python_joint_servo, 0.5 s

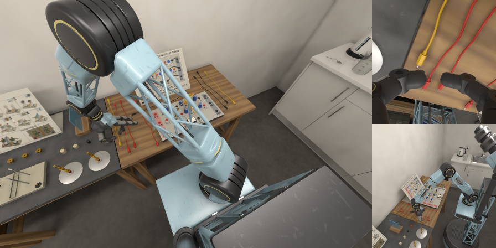R joints -35 36 3 104 -5 51 107, 539 365 67, -14 -14 -98, 42 -90 7, 19, tips 0 -23 157, 30 123 158, 0 19 159, -30 124 158. Torso joints 510. Base. Camera 4 173 789, 51 -24 -83, -43 -90 0
arm.servo_j([-0.618, 0.634, 0.061, 1.818, -0.081, 0.890, 1.872])
arm.gripper.move(0.019)
arm.move_thumb(0.000, -0.023, 0.157)
arm.move_index(0.030, 0.123, 0.158)
arm.move_middle(0.000, 0.019, 0.159)
arm.move_ring(-0.030, 0.124, 0.158)
torso.move(0.510)
base.move(0.000, 0.000, 0.000)

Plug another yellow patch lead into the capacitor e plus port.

arm.servo_j([-0.639, 0.675, -0.023, 1.797, 0.110, 0.864, 2.216])
arm.move_thumb(0.000, -0.022, 0.158)
arm.move_index(0.030, 0.125, 0.157)
arm.move_middle(0.000, 0.020, 0.160)
arm.move_ring(-0.030, 0.125, 0.157)
